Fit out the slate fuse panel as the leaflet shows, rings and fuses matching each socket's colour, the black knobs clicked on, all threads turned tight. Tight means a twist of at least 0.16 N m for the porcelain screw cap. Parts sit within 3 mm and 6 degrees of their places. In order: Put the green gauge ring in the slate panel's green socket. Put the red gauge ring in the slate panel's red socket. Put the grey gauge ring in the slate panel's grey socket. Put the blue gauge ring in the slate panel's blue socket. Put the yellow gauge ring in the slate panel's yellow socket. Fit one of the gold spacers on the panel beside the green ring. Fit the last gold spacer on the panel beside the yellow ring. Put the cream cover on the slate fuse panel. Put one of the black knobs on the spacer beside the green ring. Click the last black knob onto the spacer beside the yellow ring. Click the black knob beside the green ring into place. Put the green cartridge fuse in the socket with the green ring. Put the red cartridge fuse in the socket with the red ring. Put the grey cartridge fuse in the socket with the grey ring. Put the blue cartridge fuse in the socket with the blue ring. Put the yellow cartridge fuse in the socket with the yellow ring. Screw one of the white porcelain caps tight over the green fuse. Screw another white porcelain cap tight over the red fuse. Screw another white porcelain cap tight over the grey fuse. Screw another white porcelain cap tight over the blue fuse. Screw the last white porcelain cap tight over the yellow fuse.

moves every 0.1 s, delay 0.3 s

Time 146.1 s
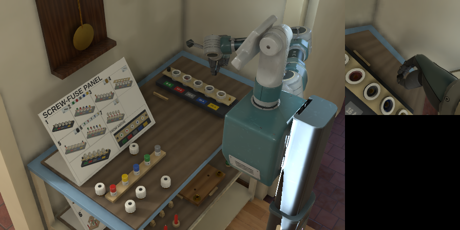C542 R552801644499600501541500591009t516534625i524557625m506560625r490543556l478542551e623736607

R521503452499504500500
R516510464499503500500
R509512478
R504507490499501499500
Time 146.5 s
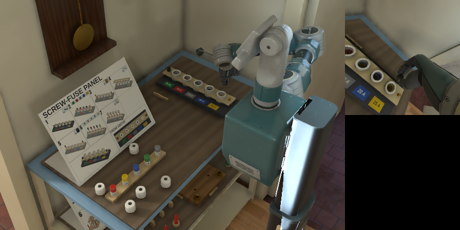C542 R561799624499600500546500589009t516534625i524557625m506560625r490543556l478542551e631734604

hold
hold
hold
hold
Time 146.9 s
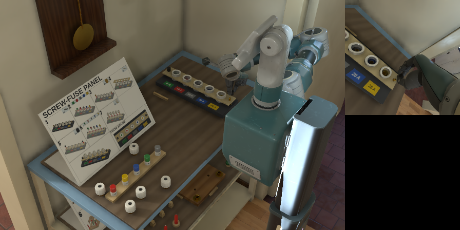C542 R564802618500600500548500588009t516534625i524557625m506560625r490543556l478542551e632735603

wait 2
R496505496e495499503
R493510494
R494510495t499516494
R499507497
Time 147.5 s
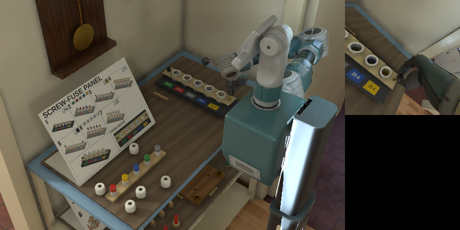C542 R563804618500600499548501588009t516534625i524557625m506560625r490543556l478542551e631735604

R503505499
R503504499
R501505499
R500506499
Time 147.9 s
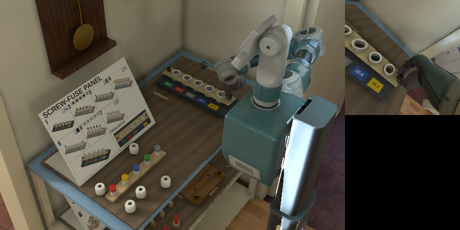C542 R562807617500600499548501588009t515534624i524557625m506560625r490543556l478542551e629735605

R500505499t499511497i499497499m500492497
hold
Rm500492496
hold
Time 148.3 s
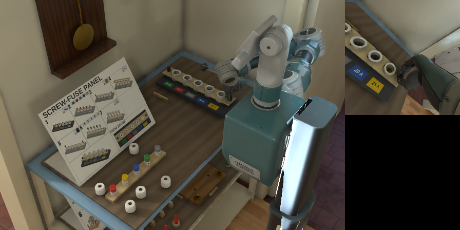C542 R562809617500600499548501588009t515534625i524557625m506560625r490543556l478542551e629736605

hold
Rt500518494i499494498m499490495
R500501498t500521492i498493497m499488494
R500503498
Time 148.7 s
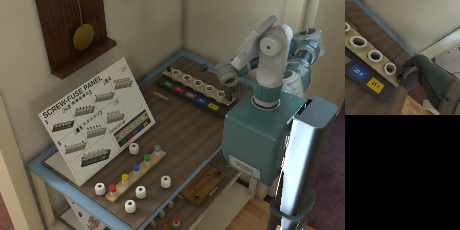C542 R562809617500600499548501588010t515533625i524557625m507560625r490543556l478542551e629736605

R500505499
R501508499t501523491i499492497m499487494
R501510498t501526490i499491497m499486494
R501510498t502528488i498490496m499485493
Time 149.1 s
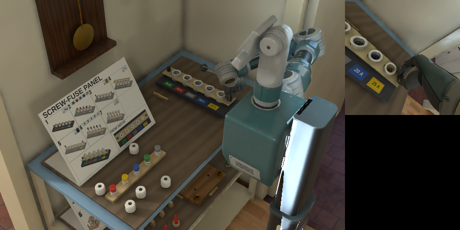C542 R562809617500600500548500588009t515534624i523556625m507560625r490543556l478542551e629736605

hold
Rt503529488i497489496m499486495
hold
hold
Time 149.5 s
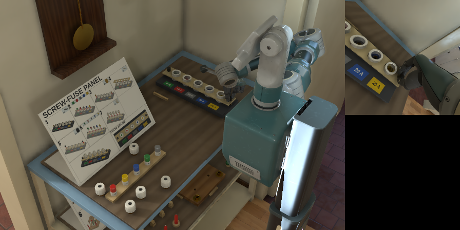C542 R562810617500600500548500588008t515534624i523555625m507559625r490543556l478542551e628736605

hold
hold
R501508498
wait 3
R501505498
R501501498
R501498498
R501496498
R501496498
hold
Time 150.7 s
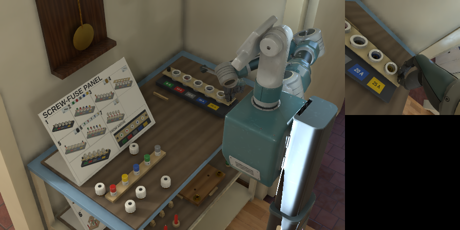C542 R562810617500600500548500588008t515535624i523556625m507559625r490543556l478542551e629736605

hold
R501498499t503528488i498488494m498485492
R501499499t502521492i498491496m498488495
Rt500507498i499497499m500496499
Rt500499500i500501500m501501500
Rt500499500i500501500m501502500
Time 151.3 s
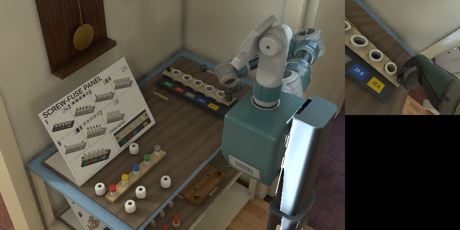C542 R562810617500600499547501588008t515535624i523556625m506560626r490543556l478542551e629736605

Rt500499500i500502500m501502500
Rt500499500i499502500m500502500
Rt500496499i500506500m500505500r500499501l500499501
Rt499493499i500510500m499506499r500500503
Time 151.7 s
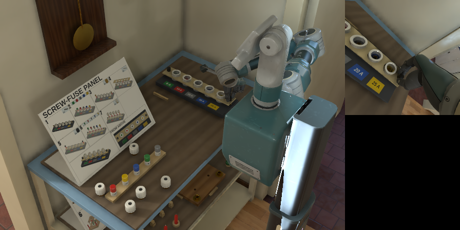C542 R562810617500600499548501588014t516532625i524559625m507562626r490543556l478542551e629736605

Ri500507500m499504499r500499504l501498505
Rt500498500i500503500r500497504l501499504
Rr500498505
Rr500500504l501499503
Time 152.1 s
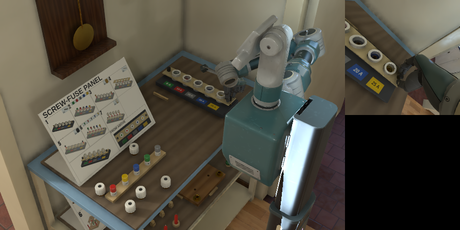C542 R562810617500600499548501588027t515526624i523568625m507568625r490542559l478540553e629736605

Rr500501503
Rr500500502l500499502
Rr500500502l500500502
hold
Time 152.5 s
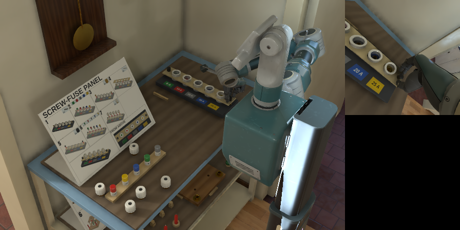C542 R562810617500600499548501588027t515526624i523568625m506568625r490541564l479539558e629736605

R500495498r500500501
R500485498
R494477502501498500500
R484474510500495500500
R471478519500492500500t500499500
R461484527500491500500
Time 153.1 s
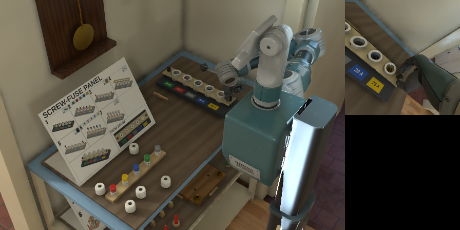C542 R562806617500600499548501588027t515526624i523568625m506568625r490541566l479539559e629735605

R455490531500490500500i500501500m500501500
R454494533500490500500e467502511
R454496534501491501500t500499500e466501510
R455497534501493501500
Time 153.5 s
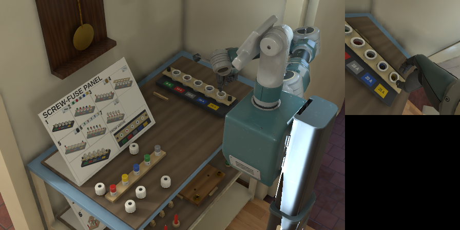C542 R550798626500600499538501593027t515526624i523568625m506568625r490541566l479539559e620736608

R455498534501493501500i500501500m500501500
R455497535501493501500
R455498536501493500500t500499500
R455498536501494500500e456501502
